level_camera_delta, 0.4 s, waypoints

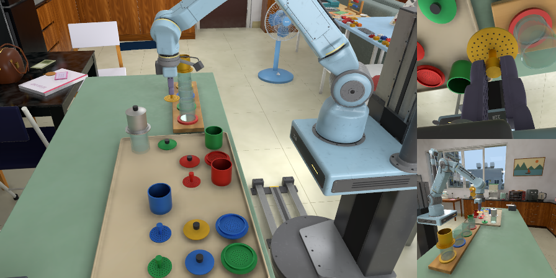R -120 438 979, 0 100 1, -10 -1 100, 12. Base. Camera 1428, 0 54 84, 100 0 0

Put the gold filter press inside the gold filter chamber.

R505471649500500500488
